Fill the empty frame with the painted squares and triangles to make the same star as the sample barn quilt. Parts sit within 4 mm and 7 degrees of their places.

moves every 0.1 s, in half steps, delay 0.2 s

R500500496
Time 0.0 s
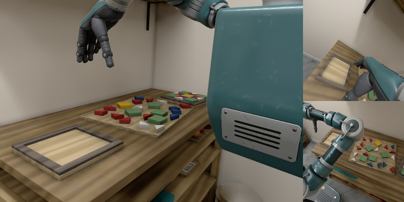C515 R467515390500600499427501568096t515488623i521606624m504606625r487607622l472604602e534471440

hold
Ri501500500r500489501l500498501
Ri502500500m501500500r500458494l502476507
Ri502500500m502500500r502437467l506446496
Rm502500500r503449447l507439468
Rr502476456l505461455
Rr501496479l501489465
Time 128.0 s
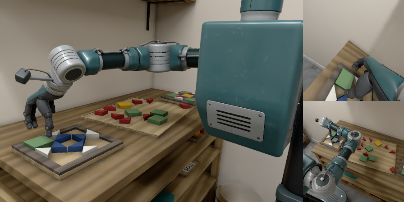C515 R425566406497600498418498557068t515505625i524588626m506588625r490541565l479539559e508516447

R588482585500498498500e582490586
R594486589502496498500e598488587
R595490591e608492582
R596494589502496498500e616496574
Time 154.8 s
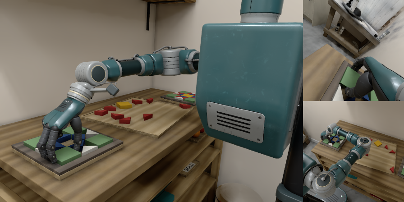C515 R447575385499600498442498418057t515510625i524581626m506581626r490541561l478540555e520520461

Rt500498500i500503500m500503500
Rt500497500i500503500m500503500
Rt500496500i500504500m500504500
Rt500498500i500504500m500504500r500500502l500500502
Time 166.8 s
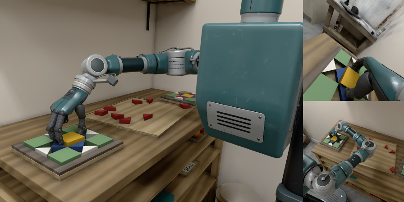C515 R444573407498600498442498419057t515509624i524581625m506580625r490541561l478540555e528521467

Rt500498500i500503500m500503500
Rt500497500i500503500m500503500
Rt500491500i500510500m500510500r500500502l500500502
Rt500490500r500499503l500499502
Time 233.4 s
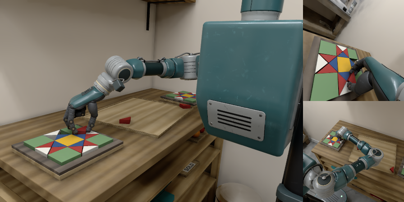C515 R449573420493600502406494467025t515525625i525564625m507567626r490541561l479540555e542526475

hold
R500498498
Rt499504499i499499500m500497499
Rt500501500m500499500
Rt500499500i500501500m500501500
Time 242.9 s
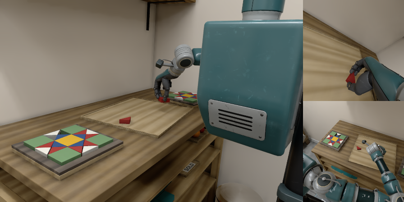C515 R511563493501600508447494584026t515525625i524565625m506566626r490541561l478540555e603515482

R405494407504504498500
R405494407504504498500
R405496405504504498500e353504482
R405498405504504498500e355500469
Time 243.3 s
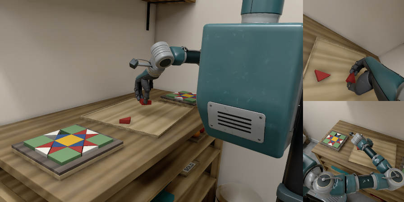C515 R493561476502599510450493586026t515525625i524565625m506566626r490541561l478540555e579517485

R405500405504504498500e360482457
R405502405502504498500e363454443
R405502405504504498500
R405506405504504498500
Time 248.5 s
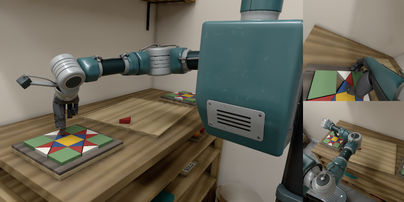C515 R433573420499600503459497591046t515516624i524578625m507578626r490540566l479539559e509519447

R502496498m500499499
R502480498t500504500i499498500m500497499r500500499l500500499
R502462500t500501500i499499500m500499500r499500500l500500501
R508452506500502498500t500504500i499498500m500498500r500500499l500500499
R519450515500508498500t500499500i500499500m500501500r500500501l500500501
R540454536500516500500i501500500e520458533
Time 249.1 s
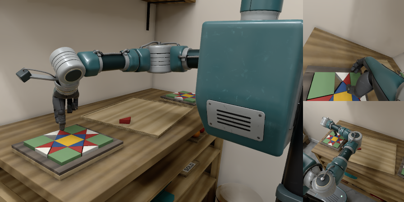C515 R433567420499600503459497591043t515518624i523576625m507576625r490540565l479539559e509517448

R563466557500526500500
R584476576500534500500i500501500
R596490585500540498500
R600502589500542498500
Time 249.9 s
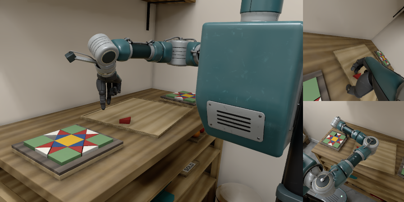C515 R465559449500600503503497600044t515517624i524577625m507576625r490540566l478539560e528512469

R557546551500524498500
R535542530500516498500
R517532513502508500500
R508518502502504500500
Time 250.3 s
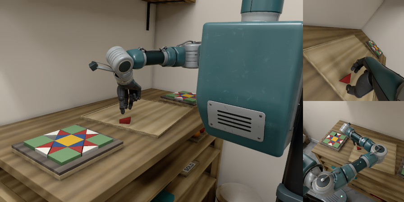C515 R481569463502600502525497597044t515517624i524577625m507577625r490540566l478539560e543514477

hold
R500500498
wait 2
Re484382493
Re484382493
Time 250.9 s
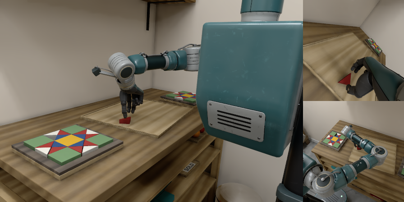C515 R482572465502600503527497596044t515517624i524577625m507577625r490540566l478539560e545517478

Re484382493
Re473336481
hold
hold
R502508498
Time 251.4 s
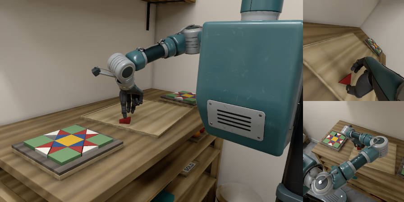C515 R482572464501600503528496596044t515517624i524577625m507577625r490540566l478539560e541496475

R500514496498502500500
R500518494
R500518496
R500514498
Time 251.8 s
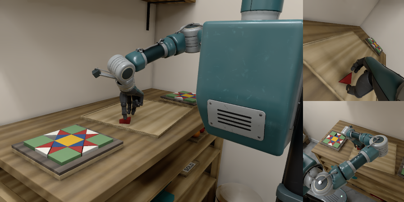C515 R482575464502600502529498596044t515517624i524577625m507577625r490540566l478539560e541498475

R500510498
R500506498
hold
hold
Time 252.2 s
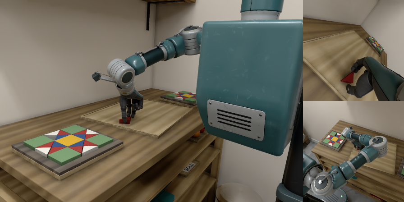C515 R482577464502600502528498596044t515517624i524577625m507577625r490540566l478539560e541500475

hold
hold
hold
R500498496
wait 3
Rt500505500i500495500m500495500
Rt500511500i500489500m500489500
Rt500511500i500488500m500489500
Rt500510500i500488500m500489500
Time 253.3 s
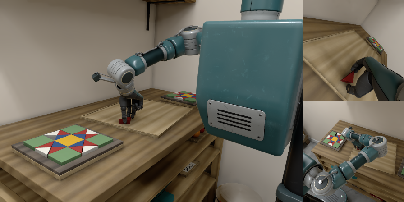C515 R482577464502600502528498596035t515522624i524572625m507572625r490540566l478539560e541500475

Rt500500499i500500499m500501500r500500499
Rt500501499i499501499r500500497l500500498
R500494496i499501499m500503499l501500497
R500480496t500506499i499495499m500496499r500500497
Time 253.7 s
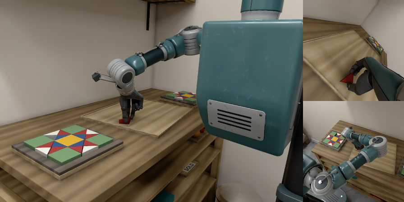C515 R482577464502600502528498596029t515524624i524568625m506567625r490540565l478539559e541500475

R496464494500496500500m500496500r500500497l501501498
R491456488500490500500r500501498l500501498
R477456475502476502500i499496500
R458462456504460502500r500501499e483470485
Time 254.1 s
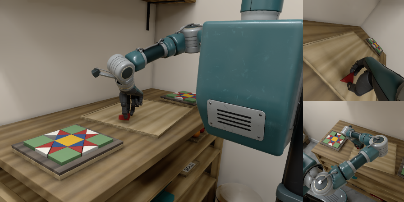C515 R481572463502600502526498596027t515525624i524567625m506566625r490540562l479540556e541498475

R443468441504446504500e477470481
R435474433504436506500e477478481
R432478428502432506500e481486485
R432482428502432506500e483490487
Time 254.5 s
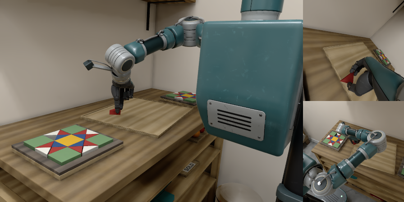C515 R471564454498600504494496600027t515525624i524567626m506566625r490541561l479540555e538492472

R430488428502430508500e485496489
R430492428500430508500e486502491
R430496428498430508500e488510495
R429500430498430508500e486516495
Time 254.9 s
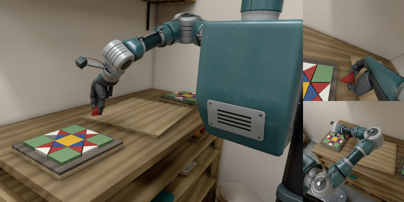C515 R456561439492600503445493583027t515525624i524567626m506566625r490542561l479540555e533489469

R429506430496430508500e484524495
R429512430496430508500e478528491
R433518436496436506500e475528487
R445526447496446506500e475532487
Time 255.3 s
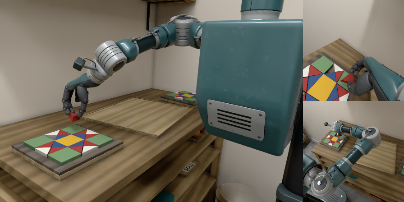C515 R438562422488599494408491539027t515525624i524567626m506566625r490542561l479540555e528493466

R458528460496460504500e477530487
R475530475496476502500e484524491
R487522485496488502500
R496510494498496502500
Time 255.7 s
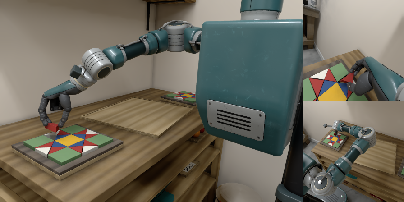C515 R429567414488599488401489510027t515525624i524567626m506566625r490542561l479540555e524497464

hold
hold
R500500498
hold
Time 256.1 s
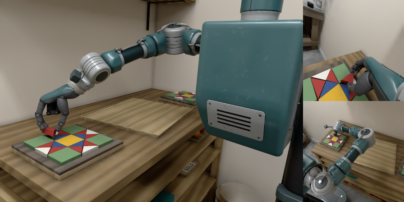C515 R428569413488598487401489507027t515525624i524567626m506566625r490542561l479540555e523499463

R500502498
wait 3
R500502500
R500506500502502500500
R500510500
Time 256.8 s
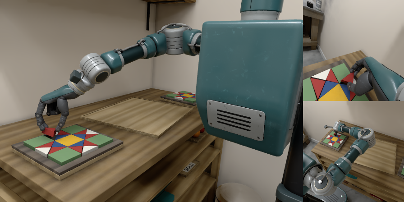C515 R428569413488598487401489507027t515525624i524567626m506566625r490542561l479540555e523500463

R500512498
R504508502
R508504502
R504502500506502496500t501505500
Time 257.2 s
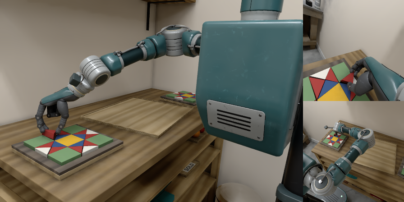C515 R428571414488598487401489508027t515525624i524567626m506566625r490542561l479540555e523501463

R500504496512502491500
R497504490519500487500
R497504490521500487500
R496502494514500491500
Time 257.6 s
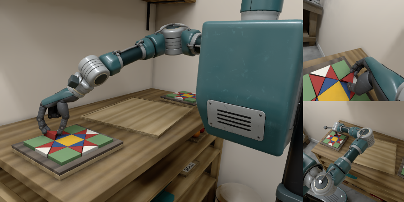C515 R429572414493600495401494508027t515525625i524567626m506566625r490542561l479540555e520499460

hold
hold
R502498498
hold
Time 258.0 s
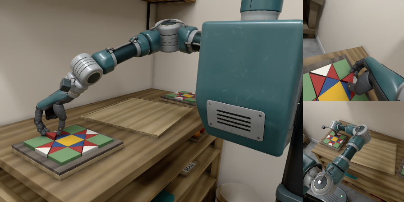C515 R428573413498600502400498508027t515525625i524567626m506566625r490542561l479540555e517497457

hold
Rt500503500i500498500m500499500
Rt499500500i500499500m500499500
Rt500499500i500501500m500501500
Rt500498500i500502500m500502500
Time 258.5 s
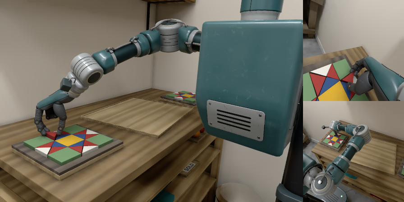C515 R428573413498600501400497508027t515525625i524567626m506566625r490542561l479540555e517497457

Rt500498500i500503500m500503500
Rt500496500i500505500m500506500r500500501l500500501
Rt500492499i499509499m500510499r500500502l500500502
Rt500494499
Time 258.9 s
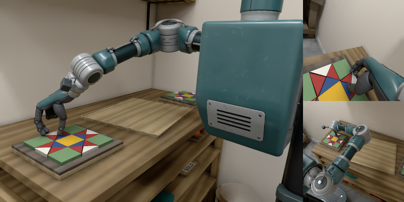C515 R428573413498600501400497508032t515522625i524570626m506568626r490542561l479540555e517497457

Rm500505500r500500502l500500502
Ri500501500r499500502
hold
Rr500500502l500499501
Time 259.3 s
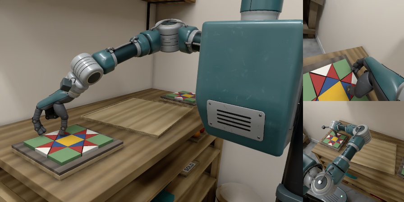C515 R428573413498600501400497508047t515516624i523578625m506577625r490541563l478540558e517497457

Rr500499501
Rr500499501
Rr500499501l501500501
R502488498t500495500i500506500m500506500
R504468500t500489500i500511500m500512500e506476500
R514446505i500511500e516462507
R528430509e531454518
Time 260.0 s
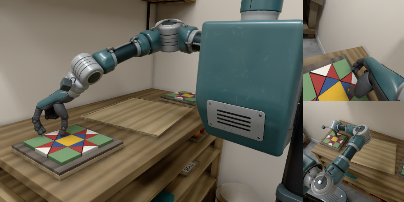C515 R428572413498600501400498508049t515515624i524579625m506578625r490540566l479539560e517496457

R547422518i500502500e548452531
R573422530e570450542
R594430541e592452551
R610442548e607460556
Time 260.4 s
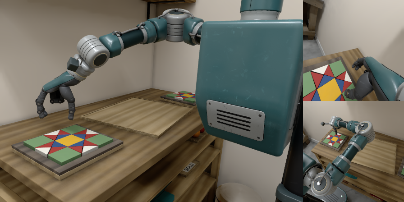C515 R434558416497600502400497508069t515505624i524589625m506589625r490540566l479539560e524487461

R614456548e613474552
R606472546e610486544
R588486537502500498500
R565494525
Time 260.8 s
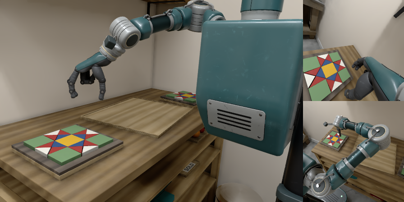C515 R459544427496600501400496508069t515505624i524589626m506589625r490540566l479539560e552477474

R539498514
R516500505
hold
hold
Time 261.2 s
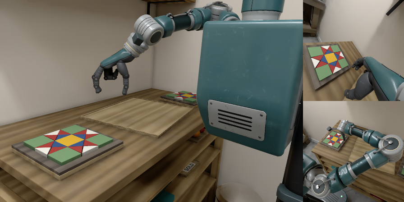C515 R471543432497600502400497508069t515505624i524589626m506589625r490540566l479539560e562477477

hold
hold
hold
hold
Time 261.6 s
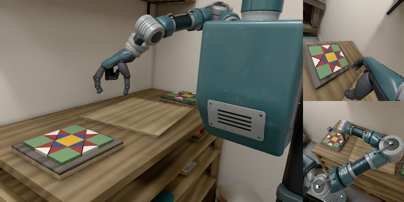C515 R471543432497600502400497508069t515505624i524589626m506589625r490540566l479539560e562478477

hold
hold
hold
hold
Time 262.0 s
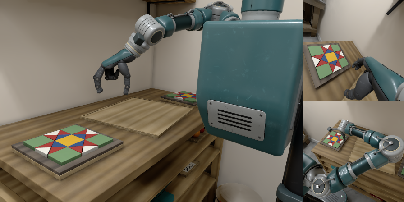C515 R472543432497600502400497508069t515505624i524589626m506589625r490540566l479539560e562478477

hold
hold
hold
hold
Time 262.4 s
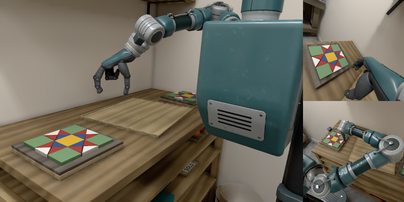C515 R472543432497600502400497508069t515505624i524589626m506589625r490540566l479539560e562478477

done
